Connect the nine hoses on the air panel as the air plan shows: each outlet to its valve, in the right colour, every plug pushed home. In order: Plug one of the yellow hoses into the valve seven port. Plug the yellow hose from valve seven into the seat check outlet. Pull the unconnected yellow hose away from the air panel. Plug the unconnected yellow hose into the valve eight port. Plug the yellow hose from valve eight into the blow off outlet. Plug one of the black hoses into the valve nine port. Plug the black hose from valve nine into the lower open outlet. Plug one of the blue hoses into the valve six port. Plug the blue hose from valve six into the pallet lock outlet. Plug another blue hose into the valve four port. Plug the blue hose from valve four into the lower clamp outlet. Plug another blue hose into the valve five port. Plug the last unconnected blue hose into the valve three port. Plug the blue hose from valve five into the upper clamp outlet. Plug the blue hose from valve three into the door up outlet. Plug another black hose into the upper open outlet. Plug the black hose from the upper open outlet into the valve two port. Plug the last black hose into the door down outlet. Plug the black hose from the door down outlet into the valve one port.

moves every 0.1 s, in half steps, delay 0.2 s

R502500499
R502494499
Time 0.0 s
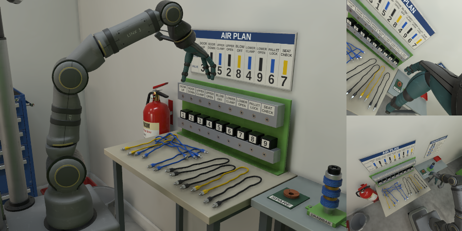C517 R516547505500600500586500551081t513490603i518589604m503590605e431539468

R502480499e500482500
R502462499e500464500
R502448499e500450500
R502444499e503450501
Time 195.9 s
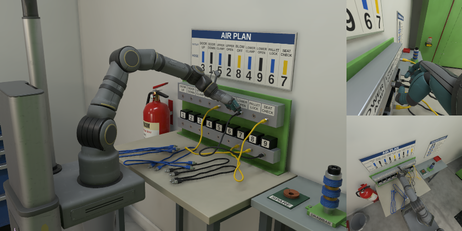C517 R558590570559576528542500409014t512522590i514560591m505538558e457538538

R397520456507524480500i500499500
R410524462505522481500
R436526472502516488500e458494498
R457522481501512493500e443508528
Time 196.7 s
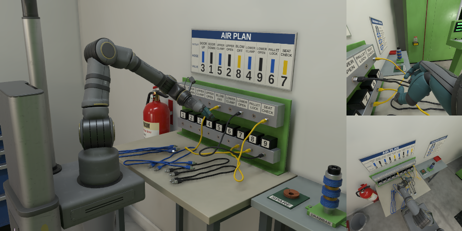C517 R534595559574565519525500403013t514521590i514557592m505537562e438531532

R426538474499520503500e432528524
R404556469497526514500e432528520
R397570467497530525500e443528520
R407580474498530536500e463530524
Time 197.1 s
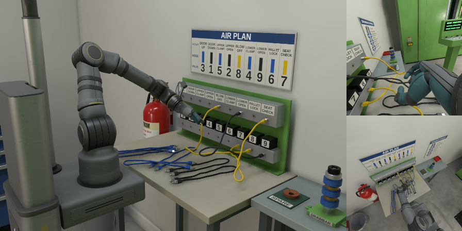C517 R523600556576564512515500401013t514521590i514557592m505537562e425536538

R422590480497528545500e483534537
R442600490500524546500e498544551
R465610504500518537500e516550563
R488606514501512523500e528552562
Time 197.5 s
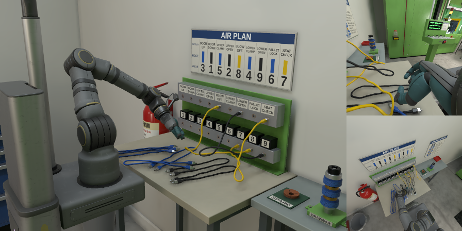C517 R506615551562579499498500400013t514521590i514557592m505537562e417541542

R507588517501506513500
R515560515
R511532511
R506512504501500502500
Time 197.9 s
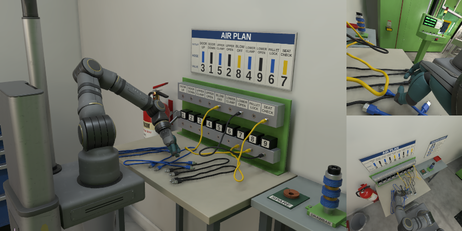C517 R504633553550586495490500400013t514521590i514557592m505537562e420551553

R502502499
hold
hold
hold
hold
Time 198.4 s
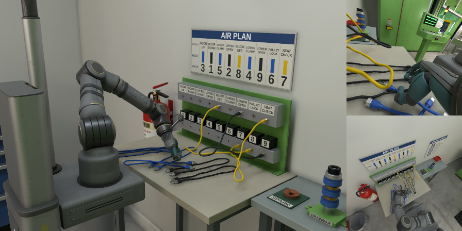C517 R505636554550587495490500400013t514521590i514557592m505537562e423553556

R503500497
hold
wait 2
R521520498
R540540496
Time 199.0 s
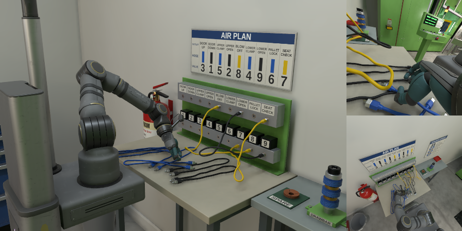C517 R505636554550587495490500400013t514521590i514557592m505537562e423553556

R544550497500502500500
R534546499
R517534499
R508524499
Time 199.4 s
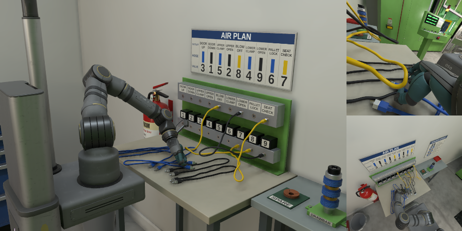C517 R511642554550587494489499401013t514521590i514557592m505537562e427558559

hold
hold
R501502497t500500501
hold
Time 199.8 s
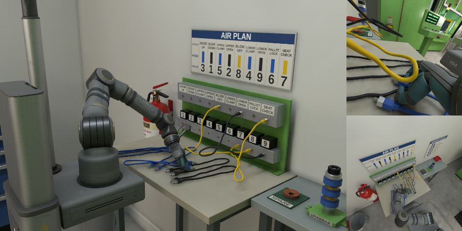C517 R512646554550587494489500401013t514522590i514557592m505537562e429561562

hold
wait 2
Rt500505501i501495500
hold
Rt500504500i501495500
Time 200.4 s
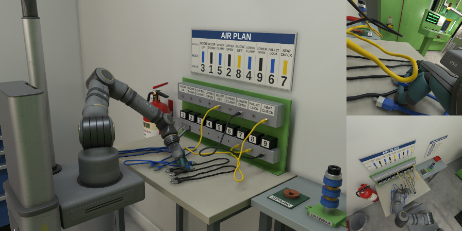C517 R512646554550587495489500401013t514521590i514557592m505537562e429561562

Ri500495500
Ri500495500
Rt499502500i500499500
Rt500503499i501495498
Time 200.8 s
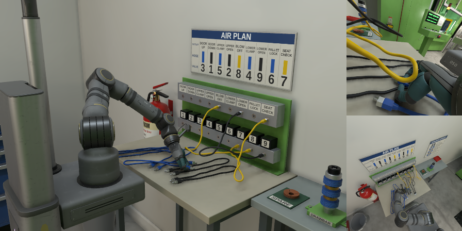C517 R512646554550587495489500401006t515525590i515551592m505537562e429561562

Rt501514493i503486491m500500498
Rt502522487i505478484m500500497
R502502499t503525484i505478482
Ri505478483m500500497
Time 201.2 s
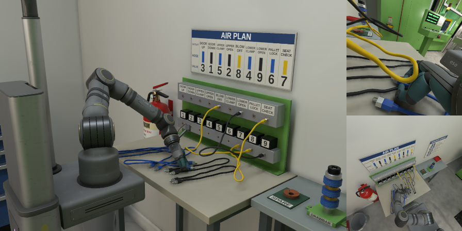C517 R512646553550587495489500401004t515526590i516548591m505537561e429561562

Rt503526483
Rt504526482i506477483m500500497
Ri506477482
hold
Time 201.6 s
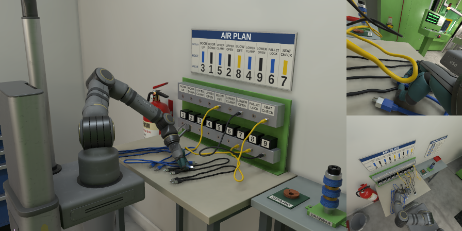C517 R512646554550587495489500401003t515527591i516548591m505537557e429561562

Rt504527481i506476481m500500498
R504502498
R504496498
R497490499t504528480i506476480m500501498
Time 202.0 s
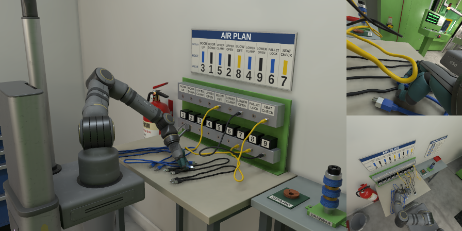C517 R512646553550587495489500401003t515527591i515547592m505537555e429561562

R487482501
R472476501t503525482i505478483
R454470504t503522486i505481487m500501498
R447464503t502518489i503484490
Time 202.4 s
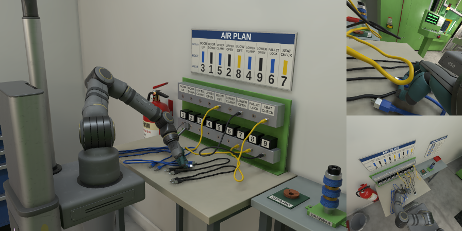C517 R511644554550587495489500401003t515527592i515547592m505538553e428560561

R449456502t502516491i503486492e448476470
R461462501t502519489i504484489m500500501e456486477
Rt502521487i504482487e473496487
R496492500t503522485i505479483
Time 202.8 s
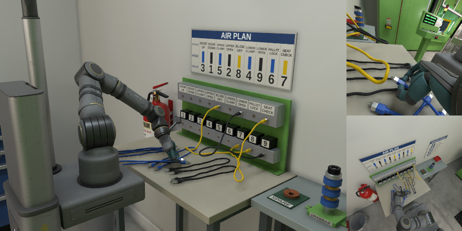C517 R501637554550587495490500401003t515527592i515547593m505539551e421555556

Rt502519489i504482487
Rt501515492i503485491
hold
R502492499500492504500i503485490
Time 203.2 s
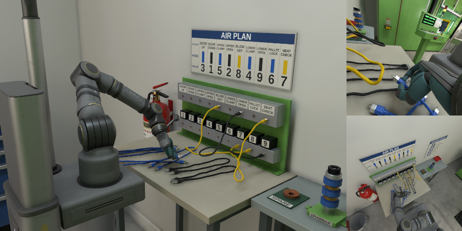C517 R500635554550587495489500401003t515527592i515547593m505538552e418554554

R501480497502482510500
R502464495501466519500
R504448494500452526500
R506440493495442530500
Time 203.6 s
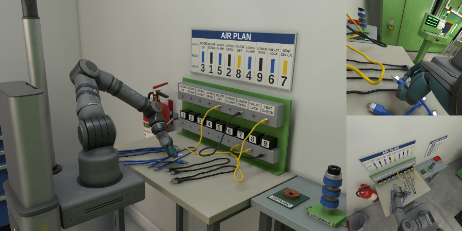C517 R500633555547588498496500400003t515527592i516547593m505538552e417552553

R507436491493438529500
R516440487492440527500t501516491i503484489
R528446479494444522500t502519489i504482486
R546454470496450517500t503521487i505480484
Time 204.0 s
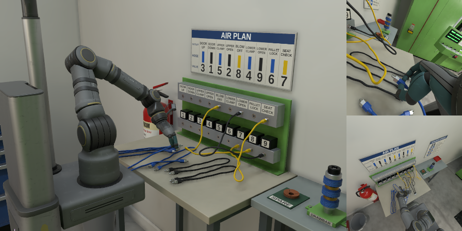C517 R500623554528595510532500405003t515527592i516547593m505538552e419539540

R563460458500454511500t503524484i505478481
R576464453504458505500t503523485
R583470450508462503500
R583472459510468502500t503526482i506477479
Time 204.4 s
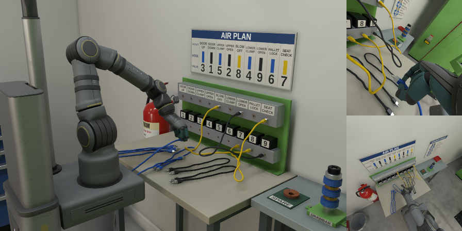C517 R508614548514598515560504420003t515527592i515547593m505538552e425530525

R578472474514476503500t504528480i507476476
R568470502519486505500
R557470532526496506500
R544472559531508507500
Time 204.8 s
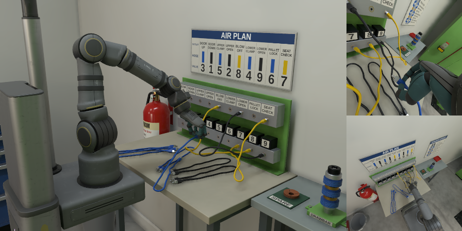C517 R522609542508597524574511433003t515527592i515546593m505538552e432527517

R538472580535516507500e590502441
R533474590538522508500e594512445
R531478593538522508500e591520464
R532490586535522507500
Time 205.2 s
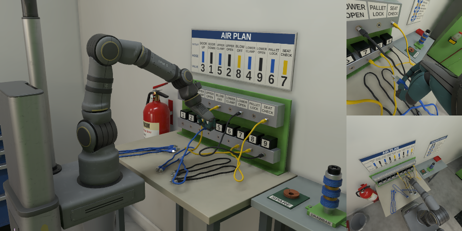C517 R530603553506590542570527434003t515527592i515546593m505538552e446526507

R531508580532522504500
R532534567528518504500
R534562555522514501500
R532576541516510502500
